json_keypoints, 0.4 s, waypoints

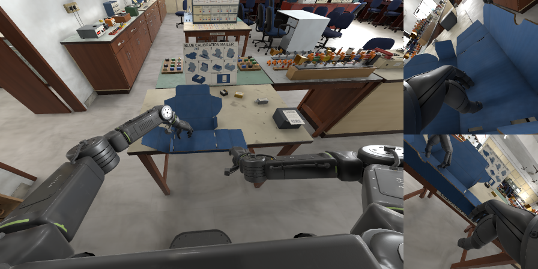R 424 -169 45, 14 0 -99, 99 0 14, 49, tips 13 8 105, 18 70 106, 3 70 105, -10 71 102, -24 72 92. L 601 56 17, -3 9 -100, -27 96 9, 38, tips 13 -13 105, 18 -63 105, 3 -66 105, -11 -66 102, -23 -68 91. Base. Head -4 50. Camera 127 -7 593, 64 -4 -77, -7 -100 0
{"right": {"points": [407.0, -169.3, 164.1, 389.7, -169.3, 40.4, 457.9, -169.3, 50.1], "thumb": [12.7, 8.4, 104.8], "index": [17.6, 69.8, 105.6], "middle": [3.4, 70.0, 105.3], "ring": [-10.2, 70.6, 102.2], "little": [-23.5, 72.1, 91.6]}, "left": {"points": [604.0, 45.2, 136.8, 592.8, 83.7, 20.0, 608.5, 27.8, 14.6], "thumb": [12.8, -13.4, 104.6], "index": [17.7, -63.0, 105.5], "middle": [3.4, -65.6, 105.1], "ring": [-10.6, -65.9, 102.3], "little": [-23.4, -67.9, 91.4]}, "base": [0.0, 0.0, 0.000], "head": [-0.069, 0.872]}

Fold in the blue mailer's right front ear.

{"right": {"points": [418.0, -169.1, 161.6, 400.7, -169.2, 38.0, 468.7, -168.9, 47.5], "thumb": [12.8, 8.3, 104.8], "index": [17.4, 69.4, 105.5], "middle": [3.4, 70.2, 105.3], "ring": [-10.2, 70.8, 102.3]}, "left": {"points": [603.8, 45.2, 127.4, 591.4, 87.8, 11.7, 608.0, 28.5, 4.7], "thumb": [13.0, -13.2, 104.7], "index": [17.7, -68.6, 106.5], "middle": [3.4, -68.2, 105.8], "ring": [-10.6, -65.7, 102.3], "little": [-23.4, -67.7, 91.4]}}
